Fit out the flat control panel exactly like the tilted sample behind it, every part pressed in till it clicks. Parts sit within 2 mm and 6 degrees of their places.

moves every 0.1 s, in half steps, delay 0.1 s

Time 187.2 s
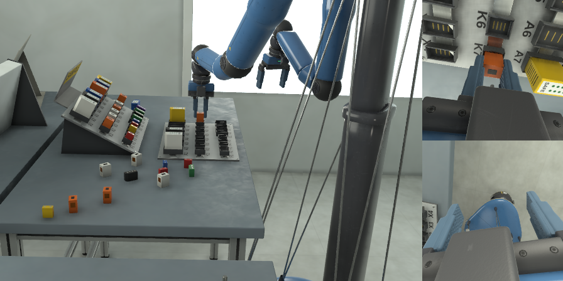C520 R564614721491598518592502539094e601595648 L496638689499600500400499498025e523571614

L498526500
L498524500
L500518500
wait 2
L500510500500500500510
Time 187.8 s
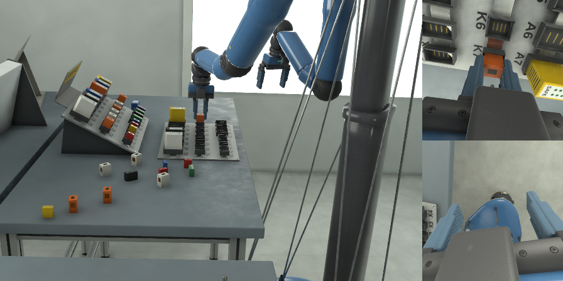C520 R564614720490598518592502539094e601595648 L496640689500600500400500498025e522570615

L500502500500500500513
L500500500
hold
hold
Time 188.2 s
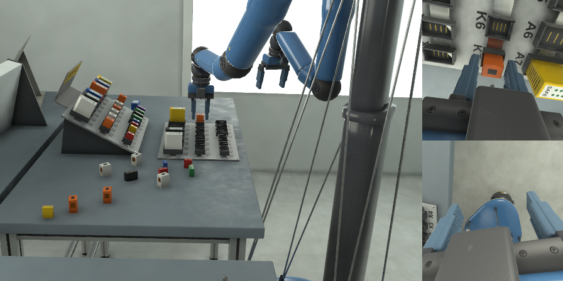C520 R563615721491598518592502539094e601595648 L495640689500600500400500498038e523571614

L500492498
L500470500
L497446495500504500504
L483440463500526500500
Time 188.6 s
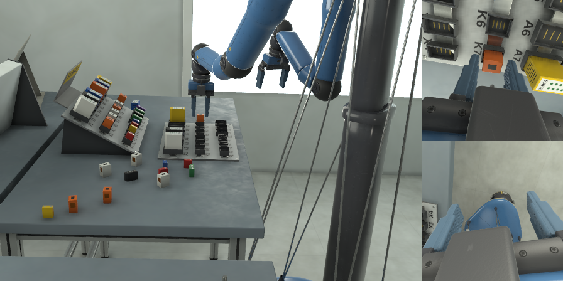C520 R564614721491598518592502539094e601595648 L495635689500600500400500498038e523571614

L464448426500548498500
L451470401498562499500
L446492388498570500500
L445502384500574500500
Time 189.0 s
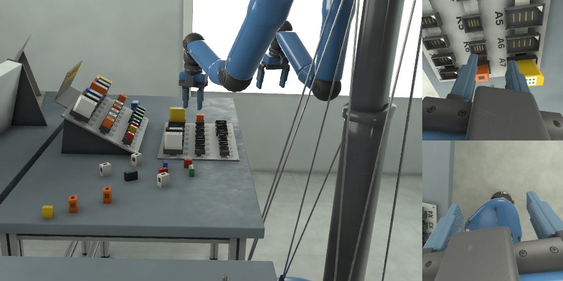C520 R564615721491598518592502539094e601595648 L487626672500600500406500535042e522579603

L446502386498574500500
L446502386498574500500
L446502386498574500500
L444502386498574500500
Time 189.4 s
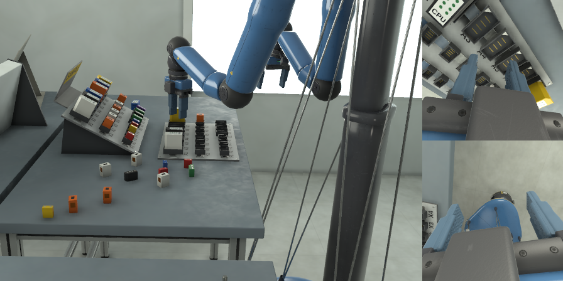C520 R563615721491598518592502539094e601595648 L475626647500600501439499579042e522587587

L443500384498574500500
L443500384498574500500
L446502386498574500500
L446506386498574500500
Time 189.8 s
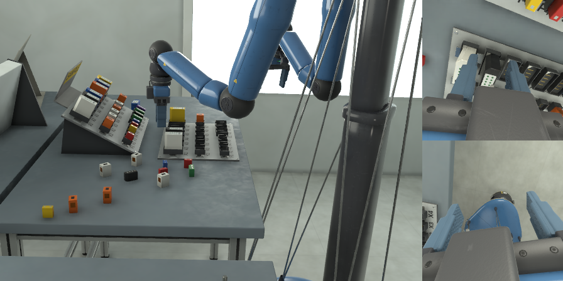C520 R563614721491598518592502539094e601595648 L463626623500600501490499599042e522590575

L446512390498572500500
L452524403498564500500
L460534419498552500500
L474536445498536500500
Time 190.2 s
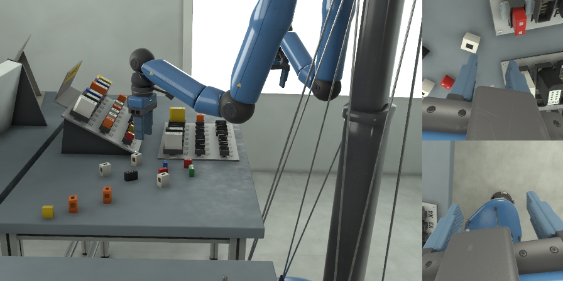C520 R564614721491598518592502539094e601595648 L452630601500600501539499592042e522592567

L486532466498520500500
L492520485498510500500
hold
hold
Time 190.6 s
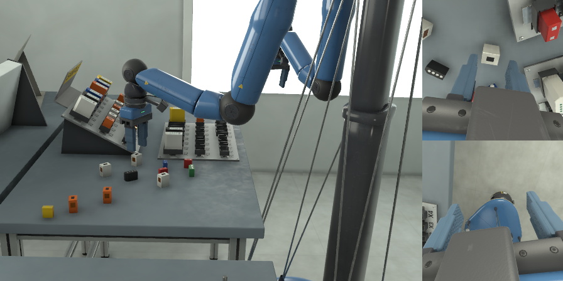C520 R563614721491598518592502539094e601595648 L449635594500600500552500586042e522592565

hold
L499520496
L499540494
L501542496
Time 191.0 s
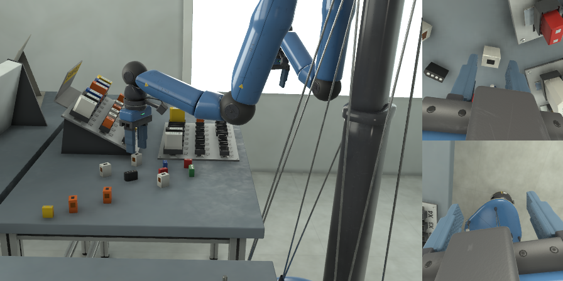C520 R564615721491598518592502539094e601595648 L449638594500600500552500586042e522592565

L500532498500500502460
L500518500500500502460
L500504500500500500460
hold
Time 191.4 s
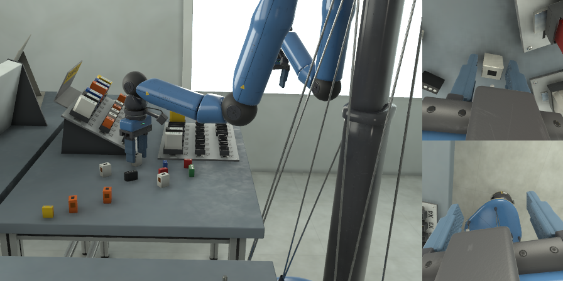C520 R563614721491598518592502539094e601595648 L449644594500600500552500586042e523592564

L500498500500500500464
L500500500
L500494500
L500470500
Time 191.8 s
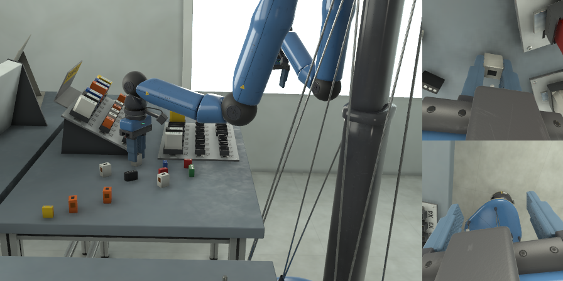C520 R563614721491598518592502539094e601595648 L449644594500600500552500586025e523592564

L506444501500502500500
L541442507500510500500
L581454513500518500500
L608464521500526502500
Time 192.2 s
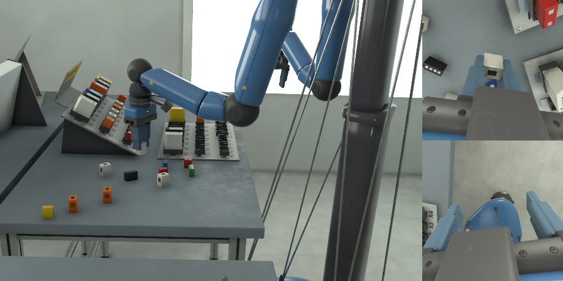C520 R563615721491598518592502539094e601595648 L455634595499600500556500583025e525593564

L618470529503530503500
L617476542503534503500
L612482553503536503500
L601490568504540501500
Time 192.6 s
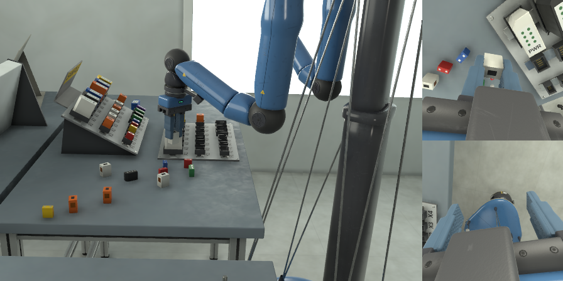C520 R564614721491598518592502539094e601595648 L479627602496600502573502568025e541595558

L590498583502542500500
L574500599501542498500
L554502612501542498500
L534502622500540498500
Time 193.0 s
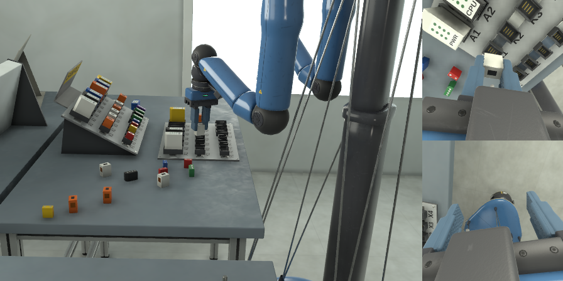C520 R564614721491598518592502539094e601595648 L498626624497600504592502539025e541595559

L516502626495538497500
L500504628495536495500
L487508625495534497500
L481518608498528499500
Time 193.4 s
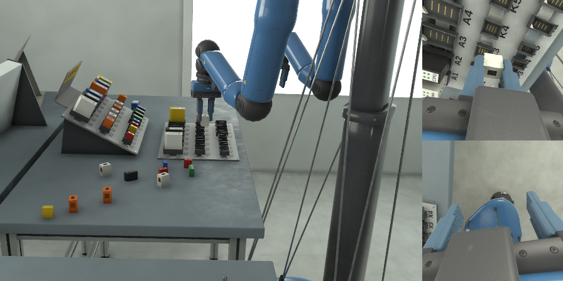C520 R564614721491598518592502539094e601595648 L500627648499600500599500516025e534592576

L480528587500522500500
L487534555502514500500
L494534526
L498522509
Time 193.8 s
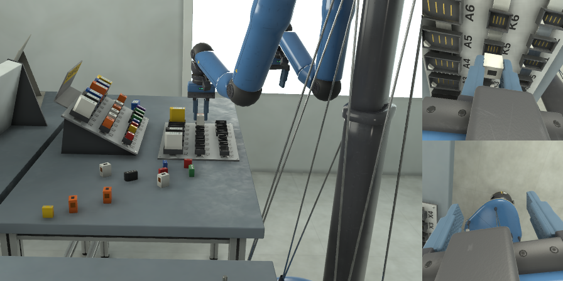C520 R563615721491598518592502539094e601595648 L496634664500600499600500502025e528586591

L500508502
hold
hold
L500504500
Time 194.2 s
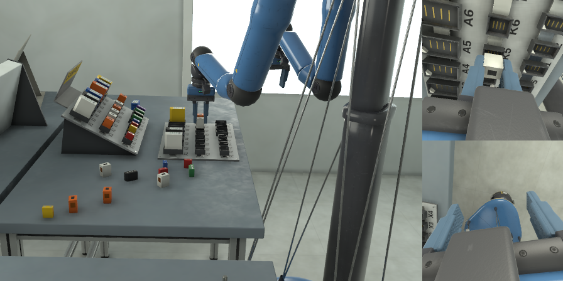C520 R564614721491598518592502539094e601595648 L496636665500600500600500502025e528586592

L500508500
L500510500
L500512500
L500514498
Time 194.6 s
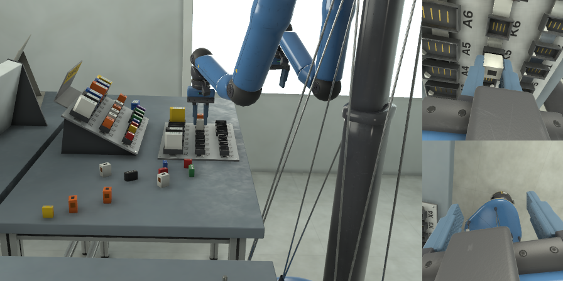C520 R564614721491598518592502539094e601595648 L496637665500600500600500502025e528586592

L500518500
L500522500
L500526500
L500524500
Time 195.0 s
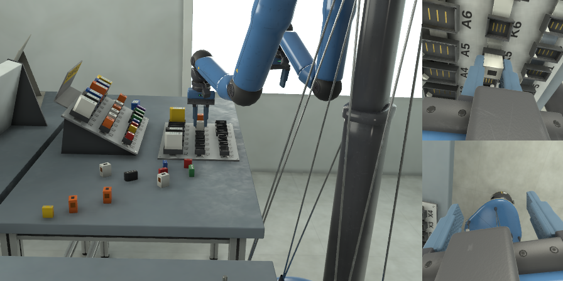C520 R564614720490598518592502539094e601595648 L496639665500600500600500502025e528586592

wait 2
L500510500500500500510
L500502500500500500513
L500500500
hold
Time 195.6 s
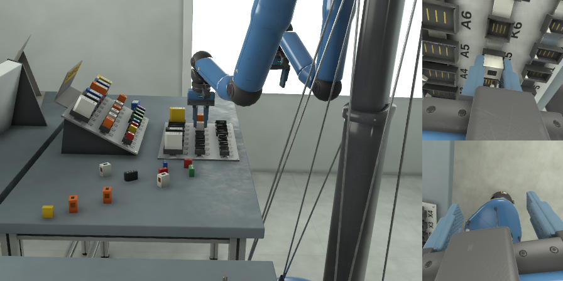C520 R564615721491598518592502539094e601595648 L496640665500600500600500502025e528586592

hold
L500494498
L499472496
L495448489500496500504
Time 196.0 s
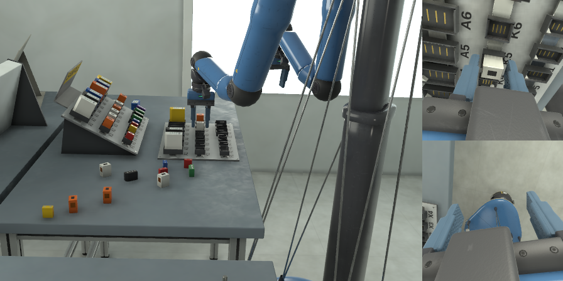C520 R564614721491598518592502539094e601595648 L496639665500600500600500502038e528586591

L481440455500484500500
L467446422500472500500
L457468399500464500500
L453490390500460500500
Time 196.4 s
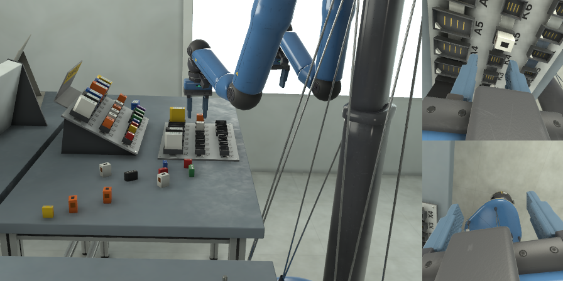C520 R564615721491598518592502539094e601595648 L492628655500600501599500513042e528588586

L452500386500460502500
L452500386503460503500
L452500386503460503500
L452500386502460501500
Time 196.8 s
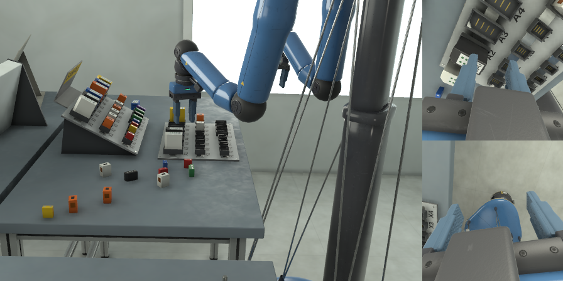C520 R563614721491598518592502539094e601595648 L482626631498600502591501542042e531593571

L452500388500460502500
L450500387500460502500
L450500387499458502500
L450502387499458502500
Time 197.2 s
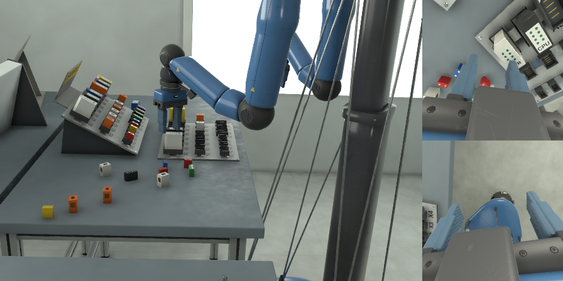C520 R564614721491598518592502539094e601595648 L471626607496600504574500567042e535594562

L452506386498460499500
L452508388497460497500
L450510389497460497500
L452514386497460495500
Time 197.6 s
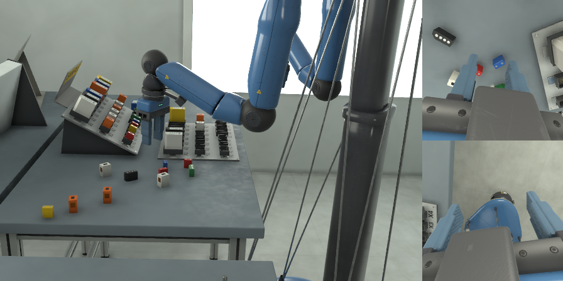C520 R564614721491598518592502539094e601595648 L461627583497600502551500586042e534594559

L452514386497460495500
L450512387497460497500
L450510387498460499500
L453512390498460500500
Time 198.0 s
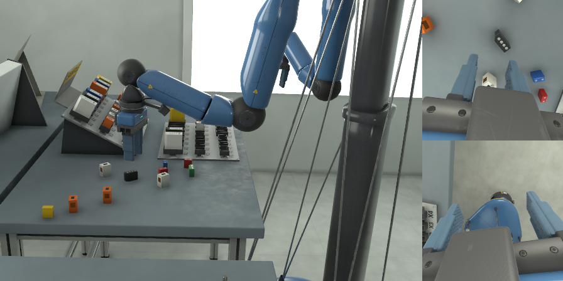C520 R563614721491598518592502539094e601595648 L450629558500600501523499597042e527593556

L458514401498464500500
L465516416498470500500
L475520440498480500500
L485522463498488500500
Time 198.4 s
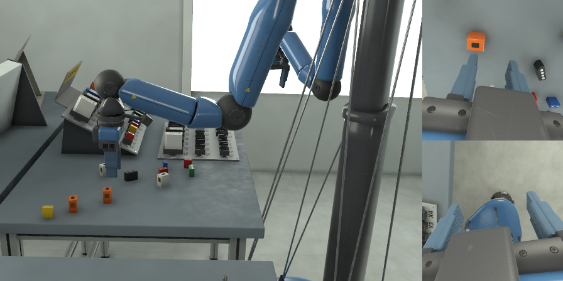C520 R563614721491598518592502539094e601595648 L441632537500600500497500600042e517591551

L492514483
L499504496500498502500
L500500500
hold
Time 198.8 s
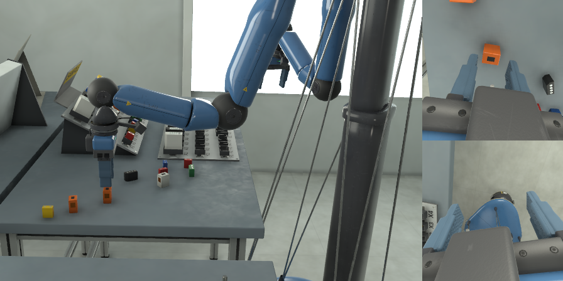C520 R563614721491598518592502539094e601595648 L439635532500600500491500600042e516590549

L500502500
L500520498
L499536496
L501540498
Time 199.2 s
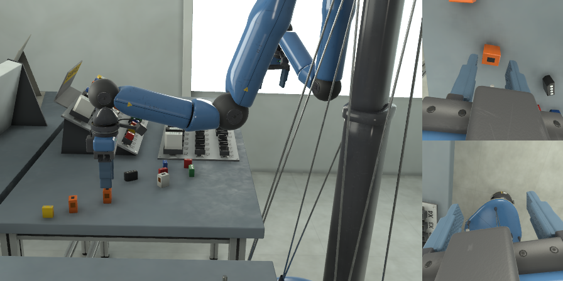C520 R564614721491598518592502539094e601595648 L439637532500600500491500600042e516590549

L500532500500498500460
L500518500500498500460
L500504500498500500460
hold
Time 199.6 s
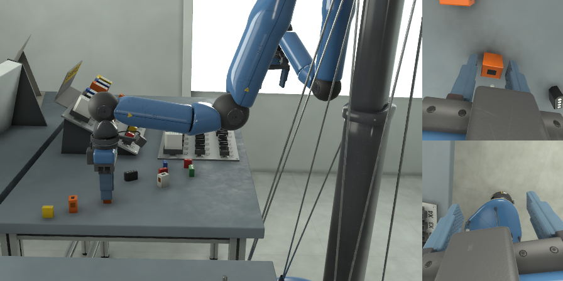C520 R563614721491598518592502539094e601595648 L439644532500600500490500600042e516591549

L500498500500500500461
hold
L502496501
L514478509500496500500
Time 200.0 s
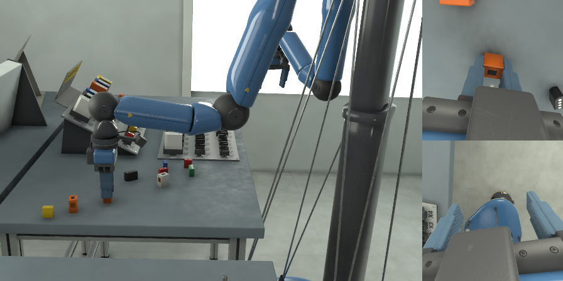C520 R564615721491598518592502539094e601595648 L439644532500600500490500600025e517591550

L530458522500490500500
L556448544500480500500
L577450564500472500500
L589468577502466500500
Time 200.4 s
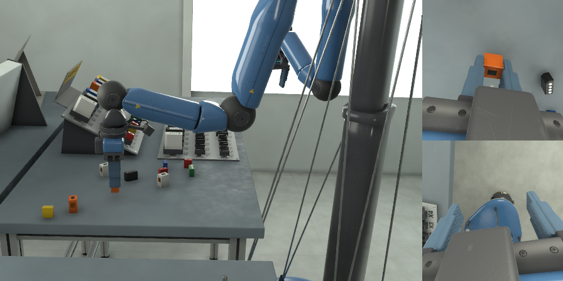C520 R563614721491598518592502539094e601595648 L445636537499600500482500598025e523593552

L593486585501462498500
L590496591501462498500
L583500595502462500500
L577502599502460500500
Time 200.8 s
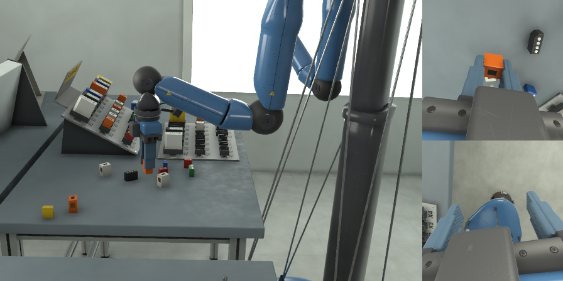C520 R564615721491598518592502539094e601595648 L465632555499600499457500590025e542595556

L574500603501460498500
L568500609501460498500
L560502611502458500500
L554502614502458500500
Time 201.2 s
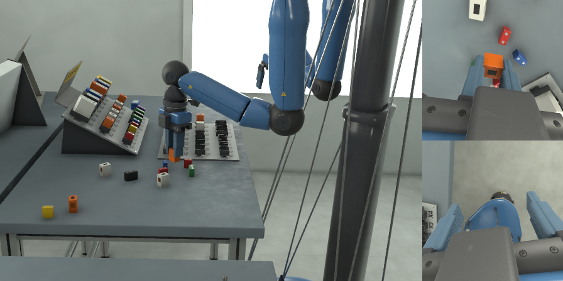C520 R564614721491598518592502539094e601595648 L481632577500600499432501573025e553594552

L547500618504460499500
L540500622504460499500
L534500623502460500500
L528500625502460500500
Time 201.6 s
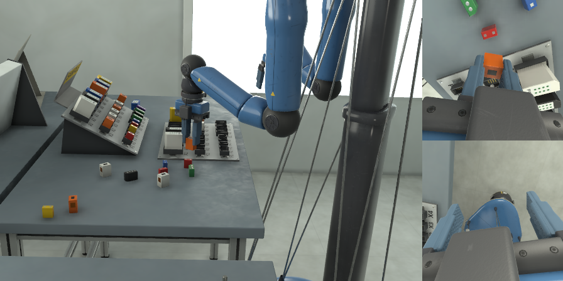C520 R564614721491598518592502539094e601595648 L491632603499600499413500549025e548595551

L520500627501460498500
L515500628501460498500
L508500626502462500500
L503502615502468500500
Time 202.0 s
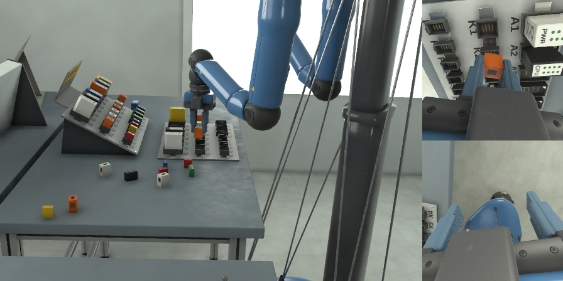C520 R564614721491598518592502539094e601595648 L496632630500600499402500521025e537594565

L501508598502472500500
L498516568502480500500
L497520540502488501500
L498514517
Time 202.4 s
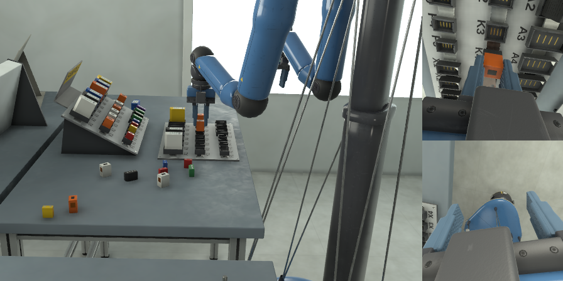C520 R563615721491598518592502539094e601595648 L496634650500600499400500501025e531591580

hold
L500500500
hold
hold
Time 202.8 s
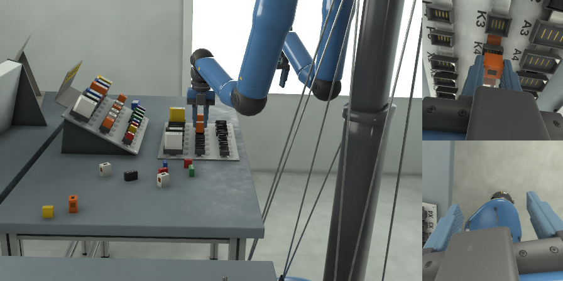C520 R564614721491598518592502539094e601595648 L496636652500600500400500498025e531590582

L502504500
L502508500
L502510500
L500512500
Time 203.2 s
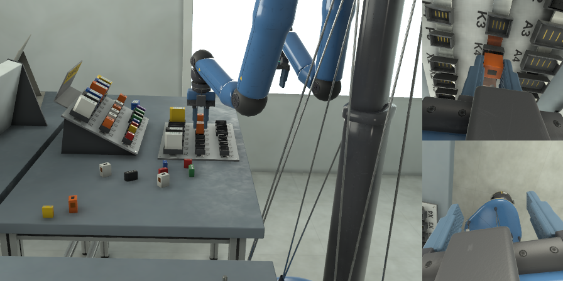C520 R564615721491598518592502539094e601595648 L496637653500600500400500498025e531590581

L500514500
L500518500
L500522500
L500526500
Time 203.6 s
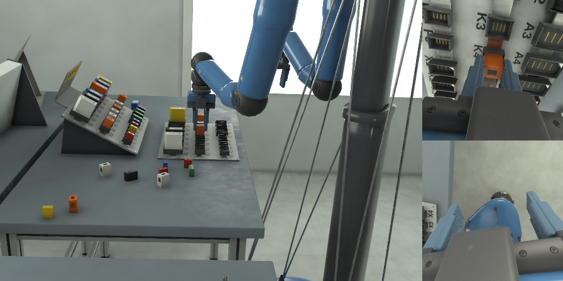C520 R564614720490598518592502539094e601595648 L496639652499600500400499498025e531590581

L500524500
hold
hold
L500510500500500498510
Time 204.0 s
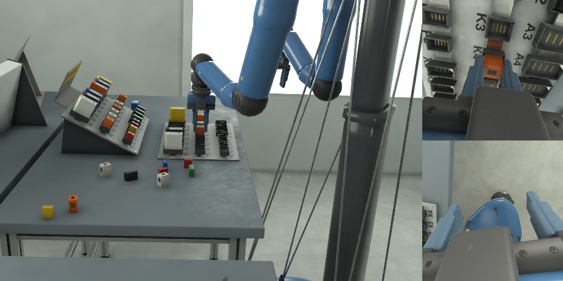C520 R564614720490598518592502539094e601595648 L496640652499600500400499498025e531590581

L500502500500500498513
L500500500500500500500
hold
hold
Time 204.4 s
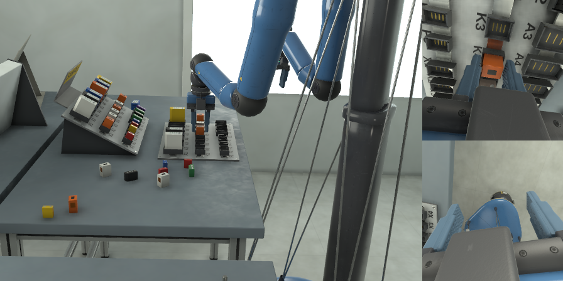C520 R563615721491598518592502539094e601595648 L496640652500600500400500498038e531591581

L500494500
L500472498
L494446493500498500504
L472440470500492500500
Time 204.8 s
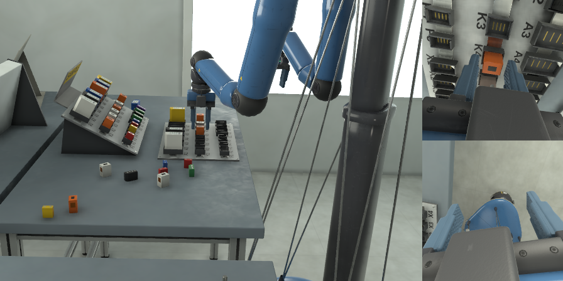C520 R564614721491598518592502539094e601595648 L496636652500600500400500498042e531590581

L451448442500486500500
L435470419500482500500
L424488407502478501500
L421498404502476501500
